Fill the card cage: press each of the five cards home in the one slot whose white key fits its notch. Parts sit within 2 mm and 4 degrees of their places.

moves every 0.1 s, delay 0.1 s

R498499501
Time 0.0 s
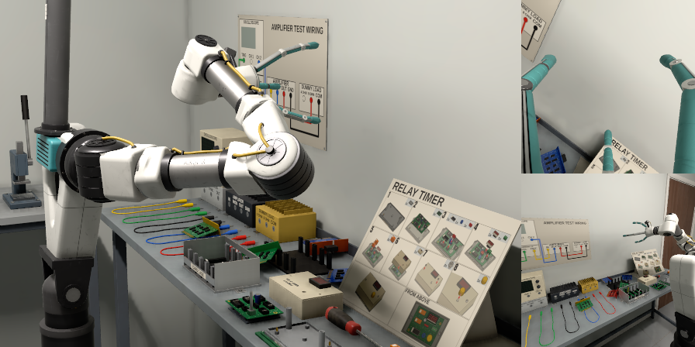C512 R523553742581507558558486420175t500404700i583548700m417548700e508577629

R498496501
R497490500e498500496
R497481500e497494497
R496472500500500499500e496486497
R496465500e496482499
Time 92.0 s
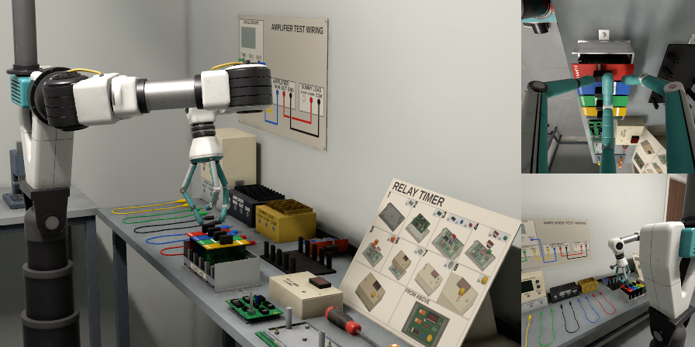C512 R472638766511596476599487493049t500468700i527515700m527484665e492550702

R580498512521502506500e490513447
R584502513522502505500e490516457
R585503513523502505500e491517465
R585504513523502505500e493520475
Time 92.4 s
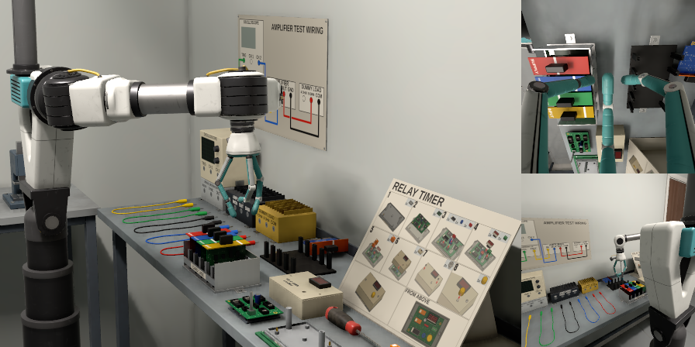C512 R494636771503600496599496489049t500469700i527515700m527484665e489553686

R585505512523502505500e495523483
R584506512522502505500e498526495
R580509512521503505500e501526505
R570516512518502504500e503528514
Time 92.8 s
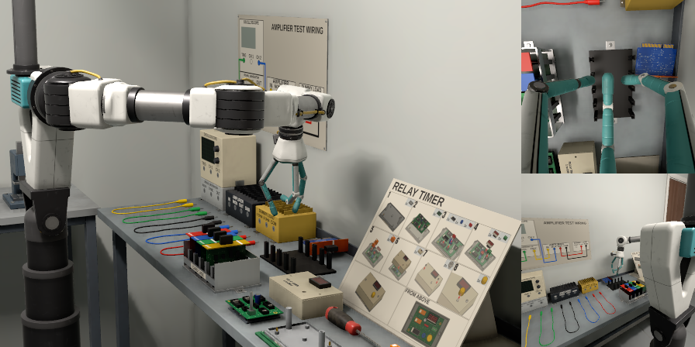C512 R520638777496598520599506487049t500469700i527515700m527484665e488559681

R558524512514502502500
R543531511
R530533511505501500500
R520533509
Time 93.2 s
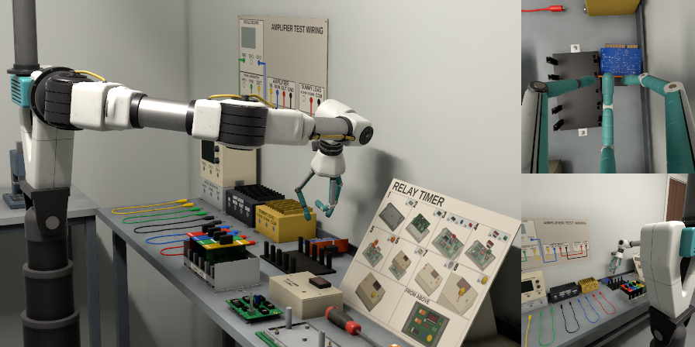C512 R540644781493593535598513487049t500469700i527515700m527484665e489567686

R514530507
R509521505
hold
hold
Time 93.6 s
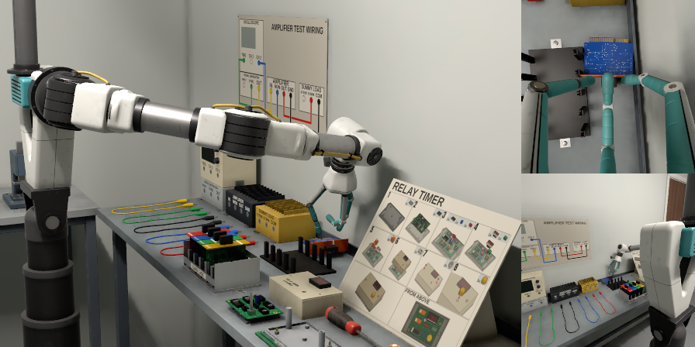C512 R546654784492592537598514487049t500469700i527515700m527484665e490573693

hold
hold
R498510501
R498520502499500501500
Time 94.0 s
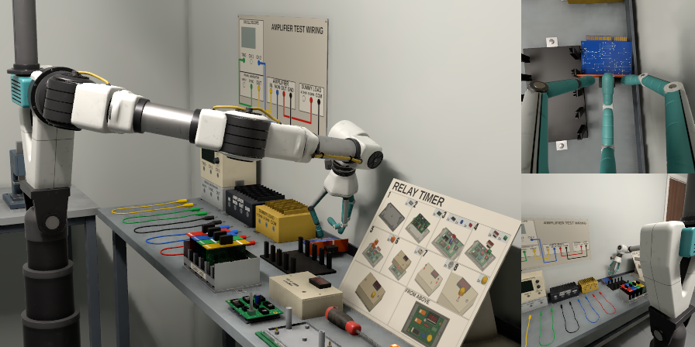C512 R547655784493592537598513487049t500469700i527515700m527484665e490574693

R498526502
R499525502
R499517501
R499509500500500500500
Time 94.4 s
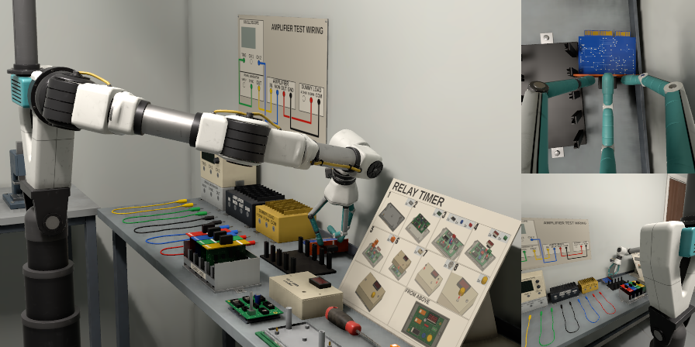C512 R547662784492593537598514486049t500469700i527515700m527484665e490577696

hold
hold
hold
hold
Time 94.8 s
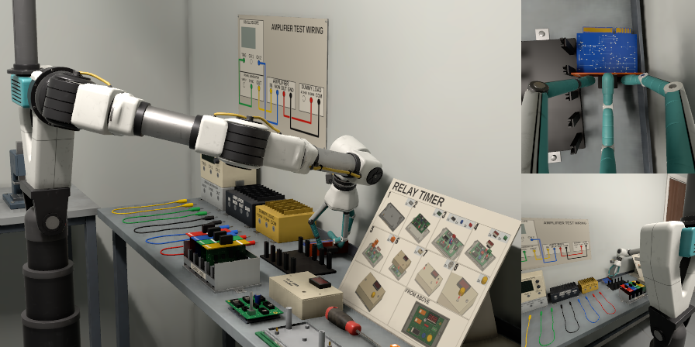C512 R547665784492593537598514486049t500469700i527515700m527484665e489579697

Rt500503500i497499500
hold
Rt500503500i497499500
Rt500503500i497498500
Rt500503500i497498500
Rt500503500i497498500
Rt500503500i497498500
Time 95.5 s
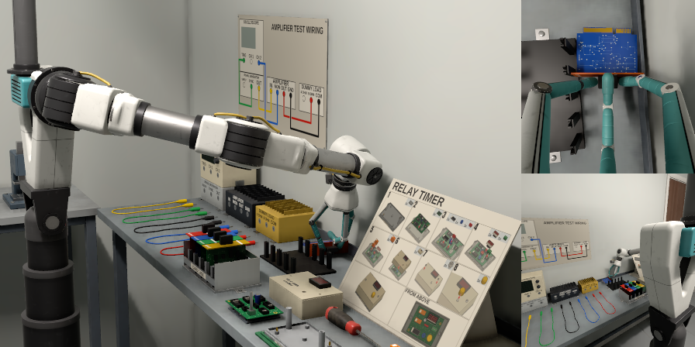C512 R547665784492593537598514486042t500474700i522513700m527484665e489579697

Rt500503500i497498500
Rt500504500i497498500
Ri496498499
Rt500505499i496497499
Rt500506499i496496499
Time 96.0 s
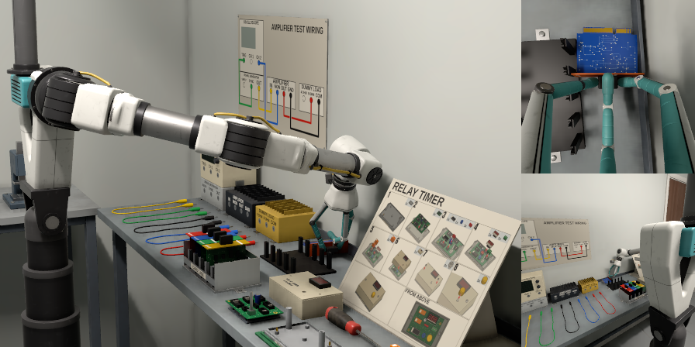C512 R547665784492593537598514487040t500476700i521513700m527484665e489579697

hold
Ri496495499
R499497500i495496499
R499492500t500507498i494495498
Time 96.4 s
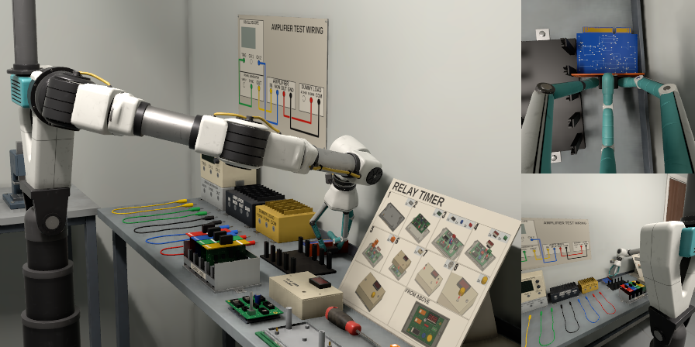C512 R547665784492593537598514487039t500477700i520512700m527484665e489579697

R498484500t500508498i494494498
R498476500t500508498
R497469500t500508498i495493498
R497462500t500508498i495491498
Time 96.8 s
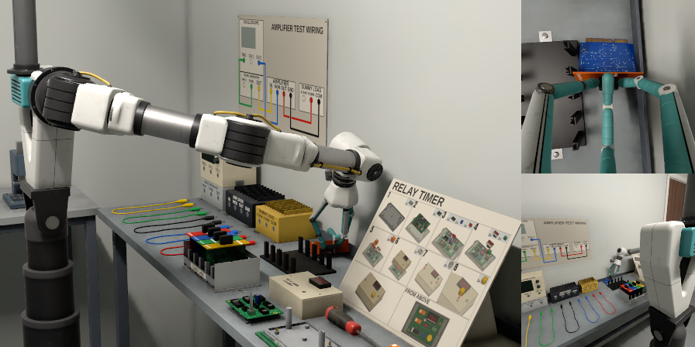C512 R547662784492593537598514487038t500478700i520513700m527484665e490577696

R495457499
R495452499
R494450499
R494453498
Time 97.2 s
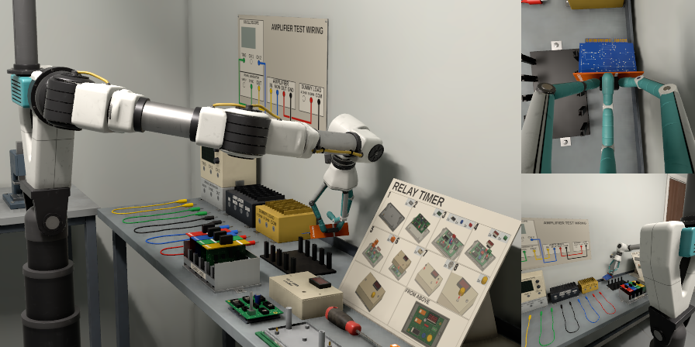C512 R546650784492593537598514486038t500479700i521513701m527484665e490572693

R495461499
R496474499500500501500
R497485500
R498493500
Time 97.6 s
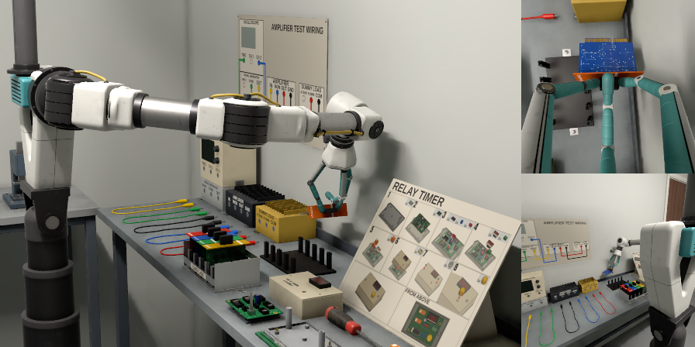C512 R545637783492593537598514486038t500479700i521513701m527484665e490566691

hold
hold
hold
R495489493498500499500e499491494
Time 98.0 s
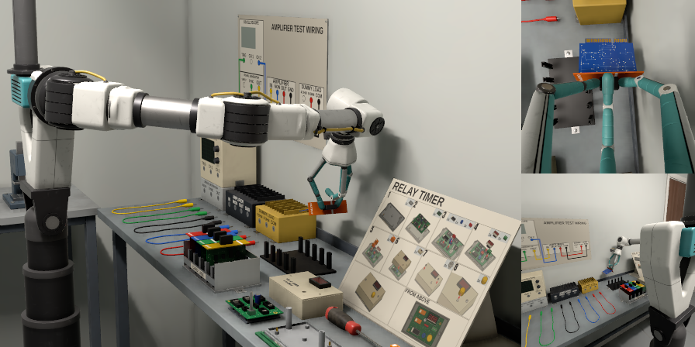C512 R545636783491593537598515486038t500479700i521513701m527484665e490566691

R491480484496500498500
R485476468492499496500
R478480454489499495500
R473485444486499494500
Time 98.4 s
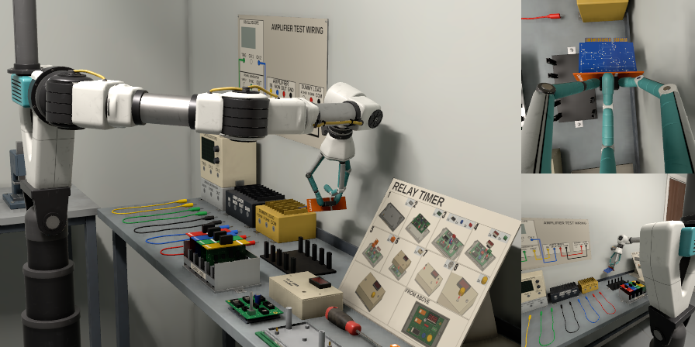C512 R543632779493594534598513486038t500479700i521513701m527484665e489562687

R469489439485499494500
R465491439483499493500
R461491441482498493500
R457492444481498492500
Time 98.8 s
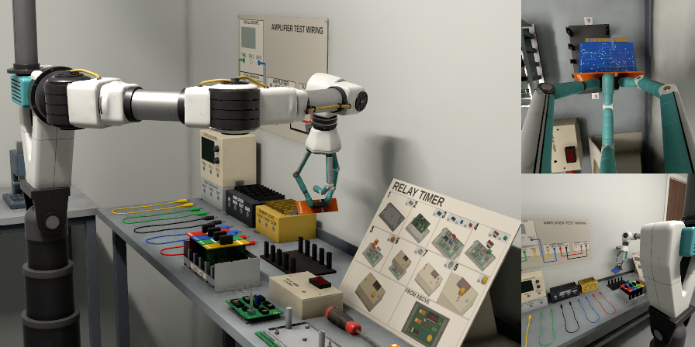C512 R535629760499598519599504486038t500479700i521513701m527484665e485556673

R453492447481498492500
R449492451480499492500e482488470
R446492454480499492500e484490475
R441493459479499491500e487489481
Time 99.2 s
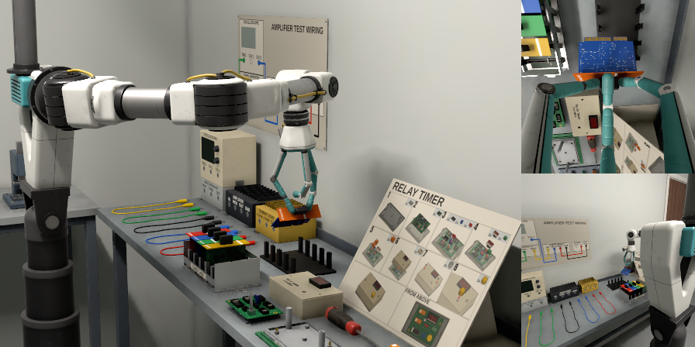C512 R522627742508600500599492488038t500479700i521513701m527484665e479552662

R438493465479499491500
R435493471479498491500
R435493477480498491500
R441494484482499492500
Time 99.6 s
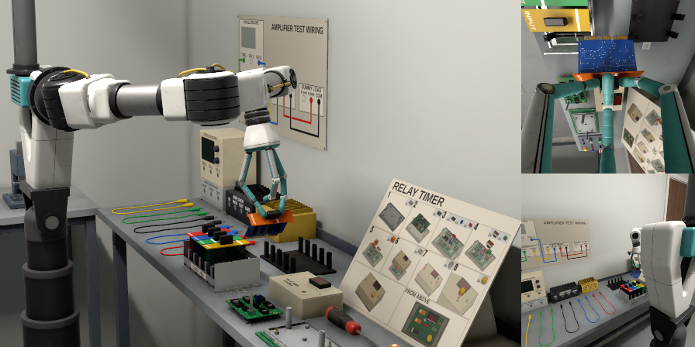C512 R505625729518596478598480492038t500479700i521513701m527484665e476549658

R451495488485499493500e509490517
R468496493490500496500
R482497496
hold
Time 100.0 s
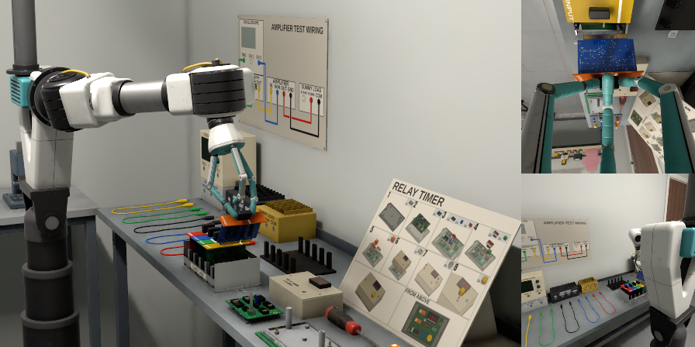C512 R489623723526589463596471498038t500479700i521513701m527484665e479547663

hold
hold
hold
R496500505498500499500t500502499i497497499
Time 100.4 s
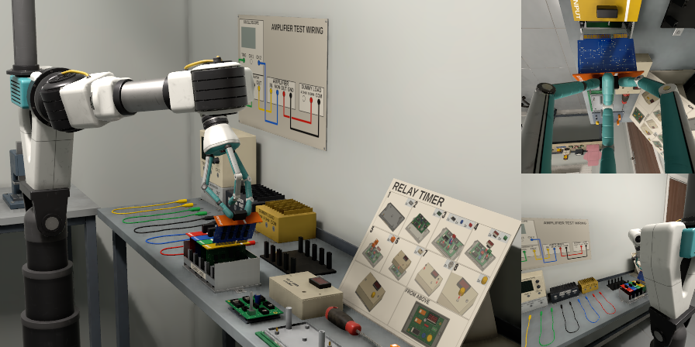C512 R488623722526588461596471498038t500479700i521513701m527484665e479546664

R494500509496500497500t500503499i498498499e509494517
R493501512494500496500e512488527
R492501514494500495500e513487530
R492501514494501496500e512488531
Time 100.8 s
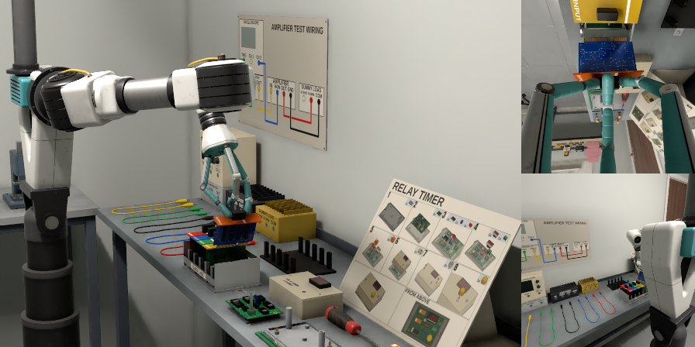C512 R487623724528587459595469499039t500479700i522514701m527484665e481544669

R492500514494501496500e511488532
R492501513494501496500e509487535
R492501513494500496500e508487534
Re505488525
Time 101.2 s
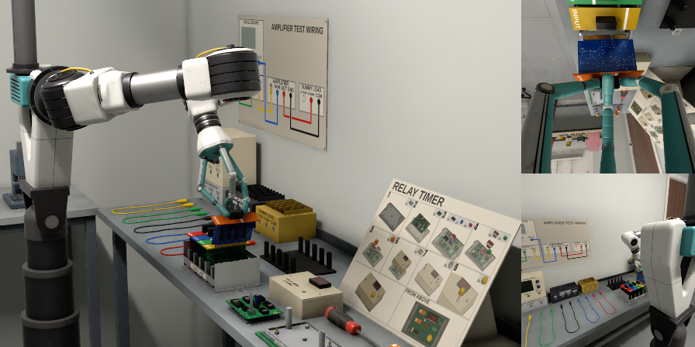C512 R485623728531582453594465501039t500479700i522514701m527484665e486540680

R496499505497500498500e502490513
R497499502e500492503
hold
hold
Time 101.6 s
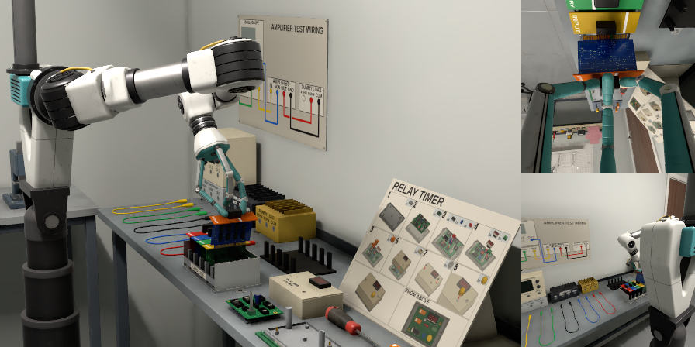C512 R484624730533580449593463502039t500479700i522514701m527484665e487537688

hold
hold
R498500501496500497500e501493513
R498500501491500495500e503486530
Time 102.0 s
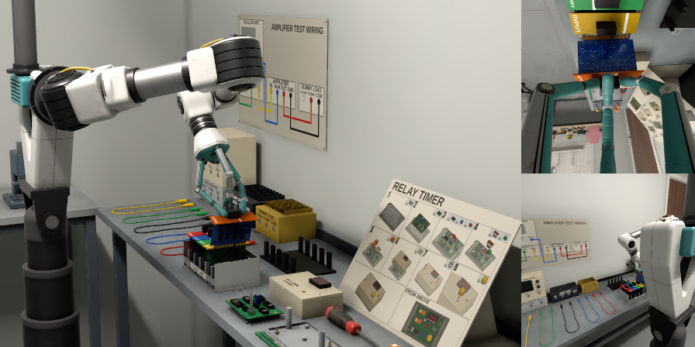C512 R484624730533580449593463502039t500479700i522514701m527484665e487536688

R497501502488500493500e503481544
R497501502487500493500e501480549
R497501502488500493500e500484546
R498500501489500494500e499488540
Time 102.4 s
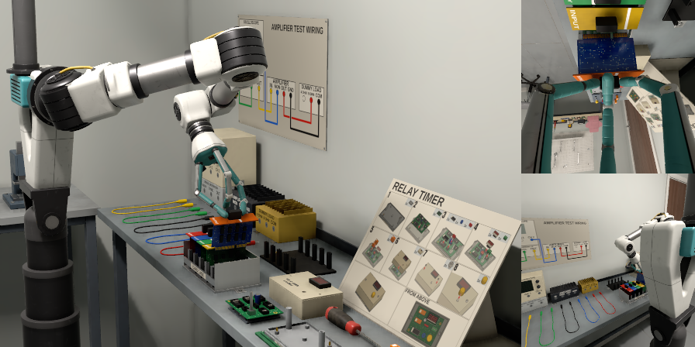C512 R484624729537572441591458506039t500479700i522514701m527484665e488531700

Re497489528
R499500500
hold
hold
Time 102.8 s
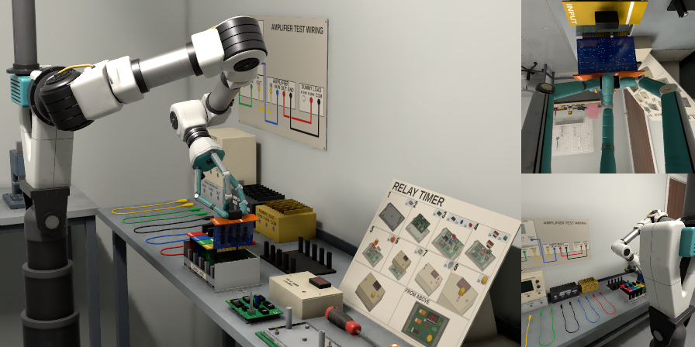C512 R484624729541564435588454510039t500479700i522514701m527484665e488527711

hold
hold
R498503502e500501503
R498508502500501499500
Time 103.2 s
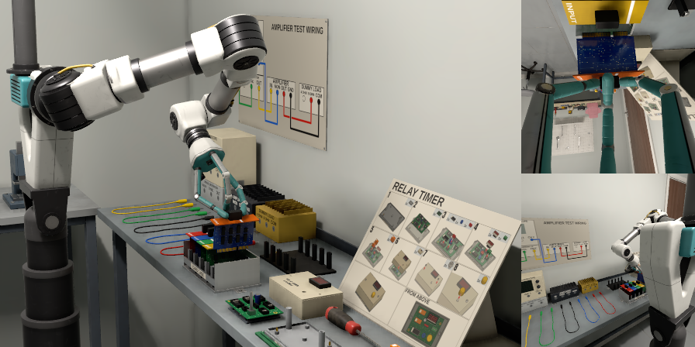C512 R484624729541564435588454510039t500479700i522514701m527484665e487527711

R498515502
R498519501
R498520501
R498519500
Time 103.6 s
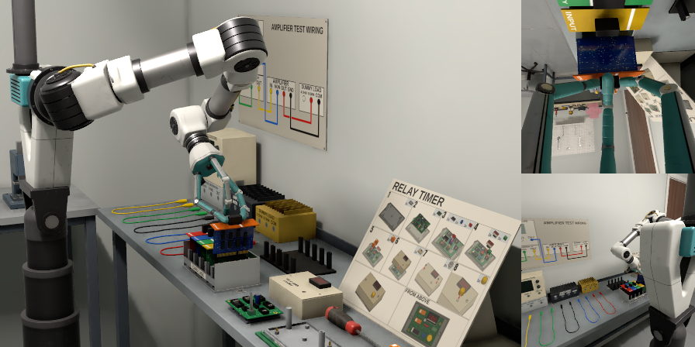C512 R484628729541564434588454510039t500479700i522514701m527484665e488529714

R498516501
R498515502
R496514507
R493513512
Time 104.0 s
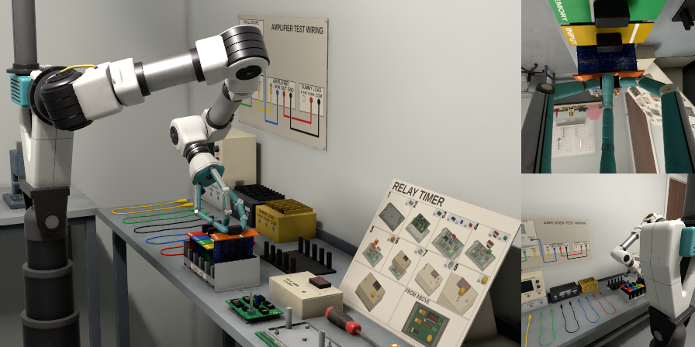C512 R484634729541564434588454510039t500479700i522514701m527484665e489533716

R493509512
hold
hold
hold
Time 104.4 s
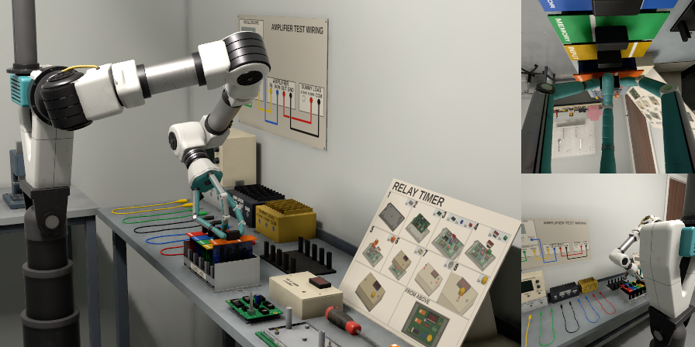C512 R483637732541563434588454510039t500479700i522514701m527484665e490536721

hold
R499508501
R499518500i497498499
R499523500
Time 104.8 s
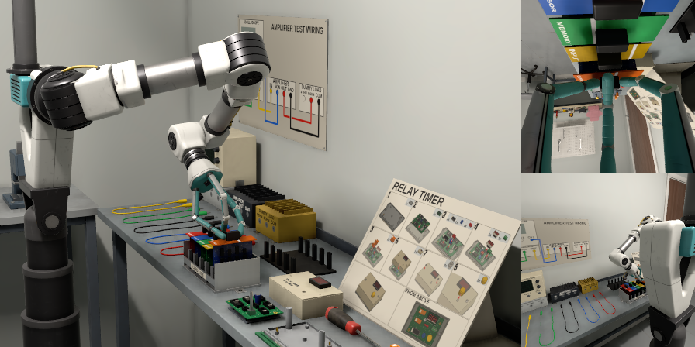C512 R483638733541564435588454510039t500479700i522514701m527484665e490537721

R499523500
R499524500i498498499m503498500
R500526499m504497501
hold
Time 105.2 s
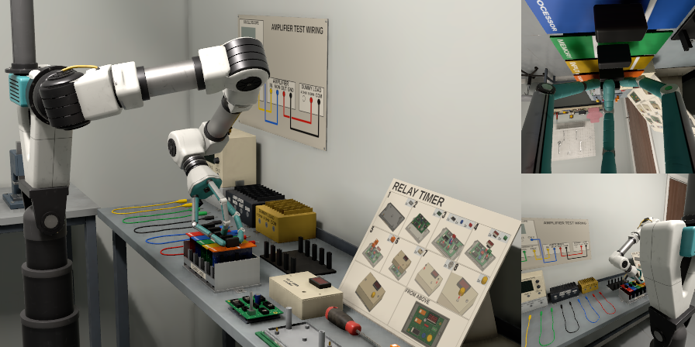C512 R482642733541564435588454509033t500480699i522515700m519491662e490540722

hold
R502511498
R502504498i499496499
R502499499m506494503
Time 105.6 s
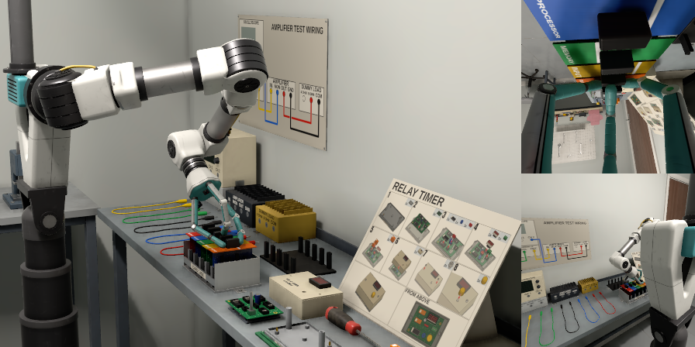C512 R482643733540566436588454508029t500483698i522518700m517494660e491541721

R501496499
R500496499
hold
hold
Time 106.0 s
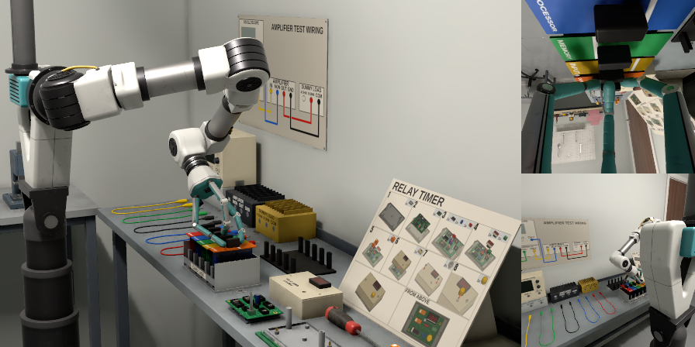C512 R482642733540566436589454509033t500480699i523516700m520490661e490540720

Ri498497499m501500501
hold
Ri498496499
Rt500497500i503502500
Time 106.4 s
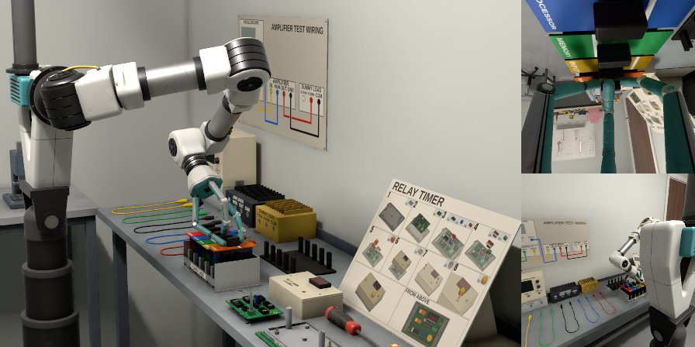C512 R482642733540564435588454509034t500480699i523516700m521489661e490540721

Rt500498499
Rt500498499i503503500
Rt500497500i501501500m501500500
Rt500495501i499499500m501500500
